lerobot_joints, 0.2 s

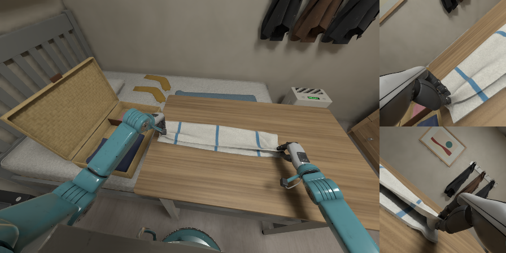R joints -2 32 -4 100 4 -15 31, 524 -345 284, 59 6 -81, 81 -1 59, 0, tips 15 40 125, 22 52 126, 3 47 124. L joints 27 20 -22 99 13 -70 25, 554 202 295, 6 -6 -100, -100 1 -6, 0, tips 15 -37 125, 22 -50 126, 3 -47 123. Torso joints 298. Base. Head 8 50. Camera 148 11 833, 64 9 -77, 14 -99 0
{"right_j1.pos": -2.5, "right_j2.pos": 32.2, "right_j3.pos": -4.5, "right_j4.pos": 100.0, "right_j5.pos": 4.2, "right_j6.pos": -14.7, "right_j7.pos": 30.8, "right_grip.pos": 0, "right_thumb_x.pos": 15.2, "right_thumb_y.pos": 39.8, "right_thumb_z.pos": 125.1, "right_index_x.pos": 21.5, "right_index_y.pos": 52.3, "right_index_z.pos": 126.2, "right_middle_x.pos": 2.9, "right_middle_y.pos": 46.6, "right_middle_z.pos": 124.5, "left_j1.pos": 26.7, "left_j2.pos": 19.9, "left_j3.pos": -21.8, "left_j4.pos": 98.9, "left_j5.pos": 12.7, "left_j6.pos": -70.4, "left_j7.pos": 25.3, "left_grip.pos": 0, "left_thumb_x.pos": 15.2, "left_thumb_y.pos": -36.5, "left_thumb_z.pos": 124.6, "left_index_x.pos": 22.1, "left_index_y.pos": -49.7, "left_index_z.pos": 125.5, "left_middle_x.pos": 2.6, "left_middle_y.pos": -46.6, "left_middle_z.pos": 122.9, "t1.pos": 298.1, "forward.pos": 0.0, "left.pos": 0.0, "turn_left.pos": 0.0, "pan.pos": 8.0, "tilt.pos": 50.0}

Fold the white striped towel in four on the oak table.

{"right_j1.pos": -2.7, "right_j2.pos": 32.4, "right_j3.pos": -4.6, "right_j4.pos": 99.5, "right_j5.pos": 4.4, "right_j6.pos": -13.3, "right_j7.pos": 30.8, "right_grip.pos": 0, "right_thumb_x.pos": 19.8, "right_thumb_y.pos": 79.1, "right_thumb_z.pos": 103.7, "right_index_x.pos": 18.4, "right_index_y.pos": 24.7, "right_index_z.pos": 111.8, "right_middle_x.pos": 5.4, "right_middle_y.pos": 36.8, "right_middle_z.pos": 118.2, "left_j1.pos": 26.8, "left_j2.pos": 19.7, "left_j3.pos": -21.9, "left_j4.pos": 98.0, "left_j5.pos": 12.8, "left_j6.pos": -70.0, "left_j7.pos": 25.1, "left_grip.pos": 0, "left_thumb_x.pos": 20.4, "left_thumb_y.pos": -75.2, "left_thumb_z.pos": 104.5, "left_index_x.pos": 17.0, "left_index_y.pos": -22.6, "left_index_z.pos": 110.5, "left_middle_x.pos": 4.7, "left_middle_y.pos": -39.7, "left_middle_z.pos": 118.1, "t1.pos": 298.1, "forward.pos": 0.0, "left.pos": 0.0, "turn_left.pos": 0.0, "pan.pos": 7.9, "tilt.pos": 50.0}
